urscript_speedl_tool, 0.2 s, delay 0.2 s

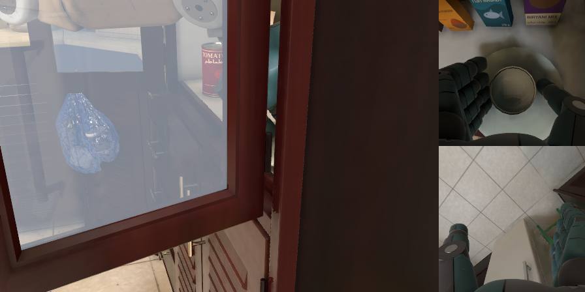R -188 206 68, 0 100 0, 46 0 89, 156, tips 0 -96 181, 43 93 184, 14 93 184, -14 93 184, -43 93 184. L 128 231 652, 52 77 37, 38 19 -91, 85, tips 0 58 180, 43 -52 184, 14 -52 184, -14 -52 184, -43 -52 184. Camera 1172, 0 38 93, 100 0 0

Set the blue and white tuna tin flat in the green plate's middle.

speedl(in_tool([0.000, 0.000, 0.000, 0.00, 0.00, 0.00]), a=5) # right
rq_move(0) # right
set_thumb([0.000, 0.000, 0.000]) # right
set_index([0.000, 0.000, 0.000]) # right
set_middle([0.000, 0.000, 0.000]) # right
set_ring([0.000, 0.000, 0.000]) # right
set_little([0.000, 0.000, 0.000]) # right
speedl(in_tool([-0.007, 0.000, -0.017, 0.00, 0.00, 0.00]), a=5) # left
rq_move(97) # left
set_thumb([0.000, -0.005, 0.000]) # left
set_index([0.000, 0.000, 0.000]) # left
set_middle([0.000, 0.000, 0.000]) # left
set_ring([0.000, 0.000, 0.000]) # left
set_little([0.000, 0.000, 0.000]) # left
